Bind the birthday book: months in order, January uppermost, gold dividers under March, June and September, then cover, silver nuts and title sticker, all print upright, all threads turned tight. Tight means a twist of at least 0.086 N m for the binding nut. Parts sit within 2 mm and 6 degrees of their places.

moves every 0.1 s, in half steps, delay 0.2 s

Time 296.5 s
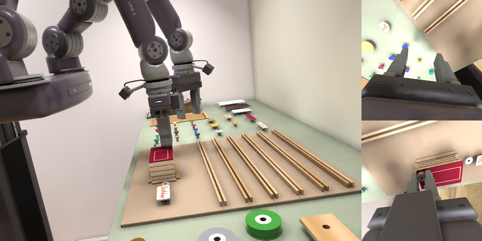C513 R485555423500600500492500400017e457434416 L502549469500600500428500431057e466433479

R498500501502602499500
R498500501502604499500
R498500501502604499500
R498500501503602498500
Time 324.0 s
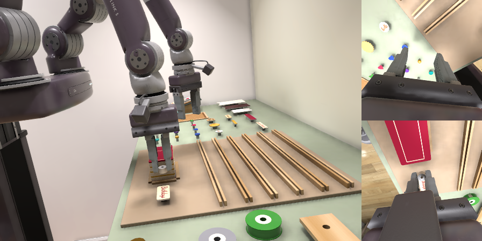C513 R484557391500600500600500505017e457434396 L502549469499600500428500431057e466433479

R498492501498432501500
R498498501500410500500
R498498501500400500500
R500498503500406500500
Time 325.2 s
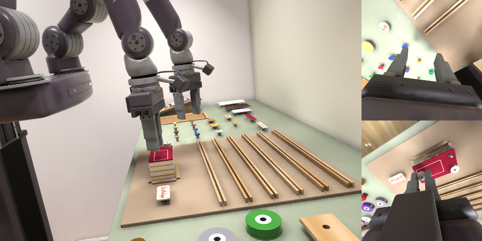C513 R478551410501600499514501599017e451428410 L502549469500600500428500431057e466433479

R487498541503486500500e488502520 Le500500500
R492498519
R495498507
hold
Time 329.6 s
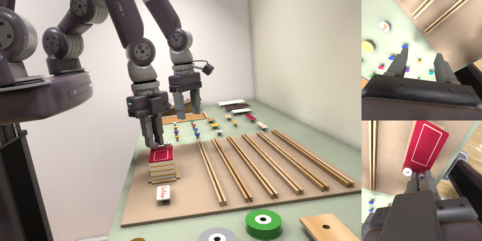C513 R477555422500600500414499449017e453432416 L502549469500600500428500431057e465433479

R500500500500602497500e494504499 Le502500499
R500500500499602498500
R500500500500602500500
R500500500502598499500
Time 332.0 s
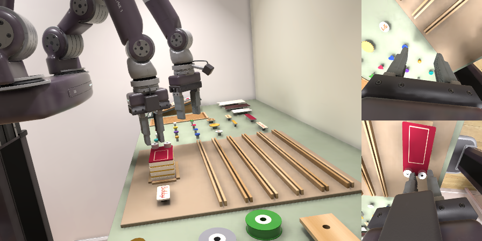C513 R477553422500600500411499455024e452431416 L502549469500600500428500431057e466433479

R497498500498392501500
R499498498498392501500
R500498500500392500500
R498498501500394500500
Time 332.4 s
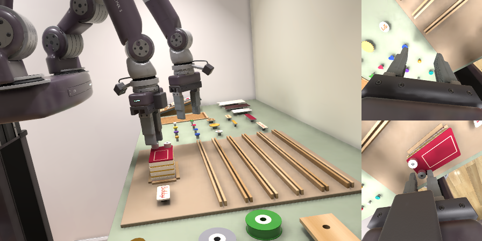C513 R477553422500600500473500404024e451431416 L502549469500600500428500431057e466433479

R498498501499394498500
R497500500499392498500
R497500500500392500500
R497498500498394501500
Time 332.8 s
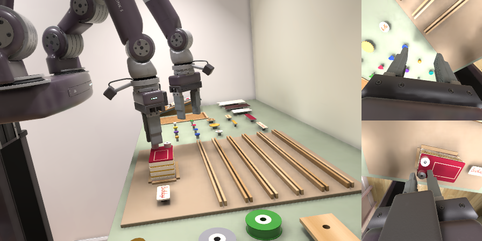C513 R477553422500600500552500414024e452430416 L502549469500600500428500431057e466433479

R498498501498394501500
R498498501500392500500e494502499 Le502500499
R498498501499392498500
R497498500499392498500
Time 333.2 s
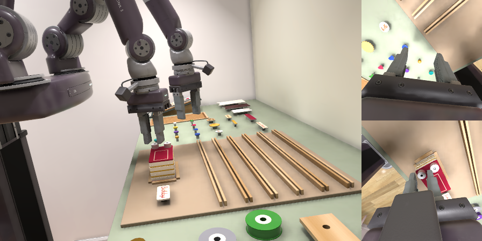C513 R477553422499600500598501480024e453430416 L502549469500600500428500431057e466433479

R497498500500394500500
R500498500500398500500
R500498500500422500500
R498500501500452500500
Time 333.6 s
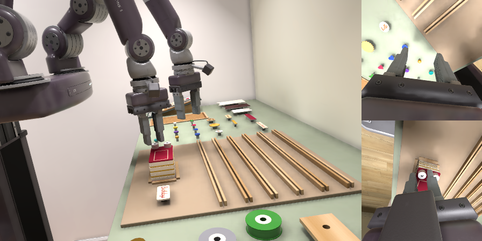C513 R477553422500600500575500566024e452430416 L502549469500600500428500431057e466433479

R497508502499476498500
R498514501
R497508500500500500500
hold
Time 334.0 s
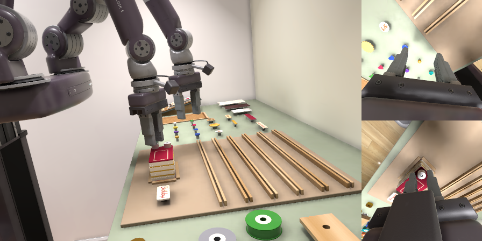C513 R477554422500600499550500587024e453432416 L502549469500600500428500431057e466433479

hold
hold
R498500501500500500476
hold
hold
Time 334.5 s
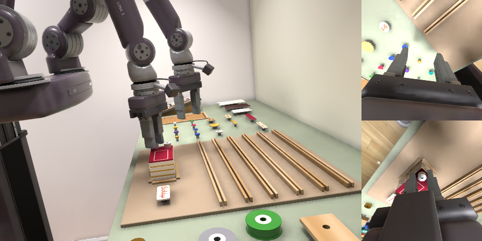C513 R477555422500600500550500586024e453432416 L502549469500600500428500431057e466433479

hold
R500498500500510500500
R500498500500524500500
R498498501500550500500
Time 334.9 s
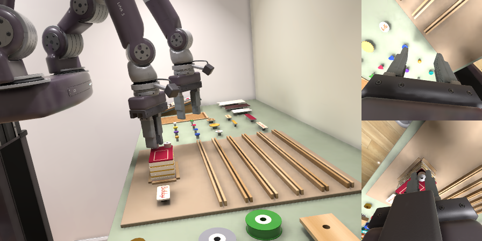C513 R477555422500600500550500587017e453432416 L502549469500600500428500431057e466433479

R498498501500582497500
R498498501502600499500
R500498500500606500500
R500498500500608500500
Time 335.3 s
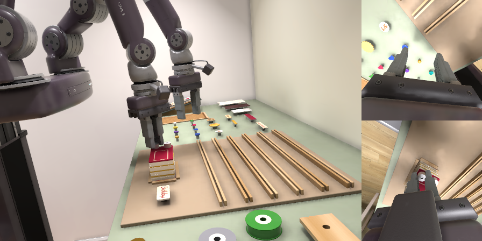C513 R477555422500600500579500561017e453432416 L502549469500600500428500431057e466433479

R498498501502608499500
R498498501502608499500e493502498
R498498501500606500500
R498498501500606500500
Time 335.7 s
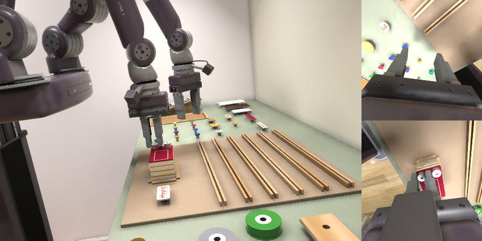C513 R477555422500600500596500473017e453432416 L502549469500600500428500431057e466433479

R498498501500608500500
R498498501500608500500
R498498501502608499500
R498498501502606499500
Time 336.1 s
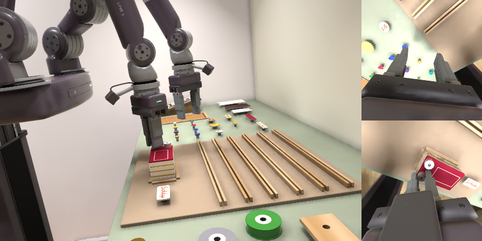C513 R477555422500600500555500416017e453432416 L502549469500600500428500431057e465433479

R498498501502606499500
R498498501502608499500
R498498501502608499500
R498498501502608499500
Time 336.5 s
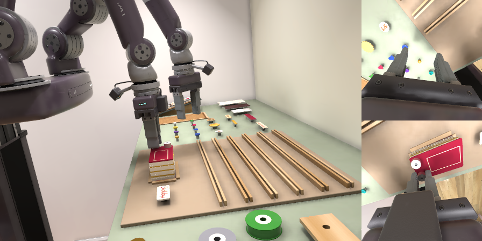C513 R477555422500600499476499403017e453432416 L502549469500600500428500431057e465433479

R498498501502608499500e495504497 Le502500499
R498498501502608499500
R498498501502608499500
R498498501502606499500
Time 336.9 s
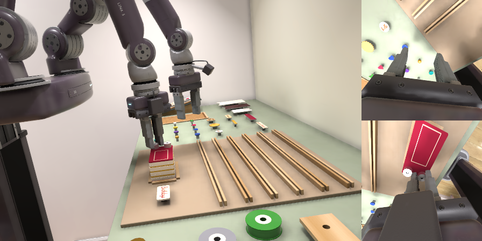C513 R477555422500600499412499452017e453432416 L502549469500600500428500431057e466433479

R500498500502606499500
R500498500500608500500
R498498501500608500500
R498498501499592498500
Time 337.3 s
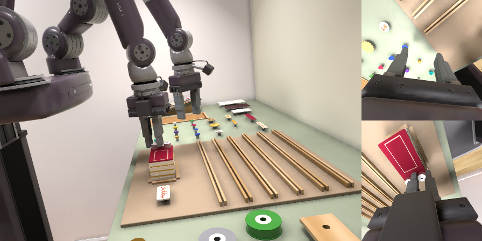C513 R477555422499600500409499541017e453433416 L502549469500600500428500431057e466433479

R498498501499562498500
R498498501500534500510
R500498500500514500507
hold
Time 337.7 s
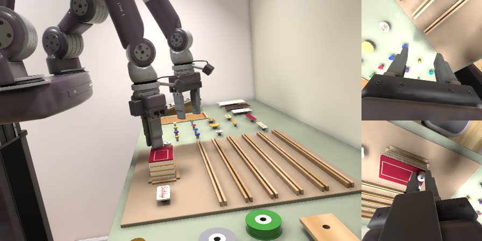C513 R477555422500600500447500585017e453432416 L502549469500600500428500431057e466433479

hold
R496494501
R496486501
R497486500500492500500
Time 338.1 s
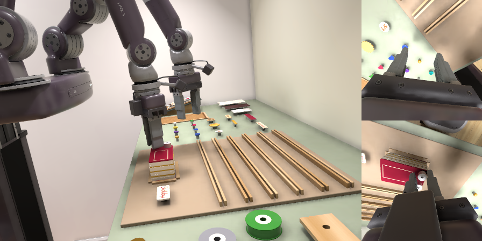C513 R477555422500600500450500587024e453432416 L502549469500600500428500431057e466433479

R500492500500476500500
R498498501500450500500
R498498501500418500500
R497498500500398500500e493502498 Le502500499
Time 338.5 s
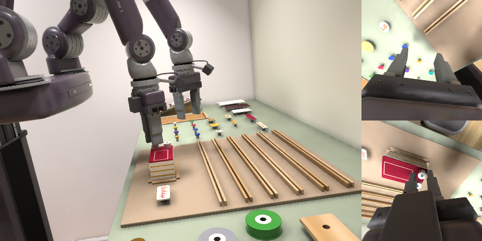C513 R477553422500600500443500582024e452431416 L502549469500600500428500431057e466433479

R497498500500392500500
R498498501500392500500
R498500501500392500500
R498500501500392500500
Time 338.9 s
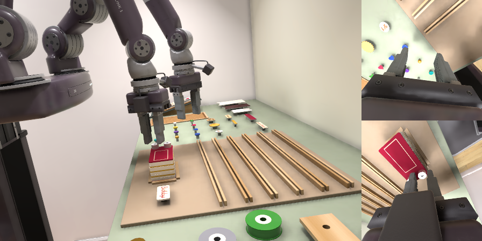C513 R477553422500600500403500525024e451431415 L502549469500600500428500431057e466433479

R497498500500394500500
R497498500500394500500
R498498501499392498500
R500498500499392498500
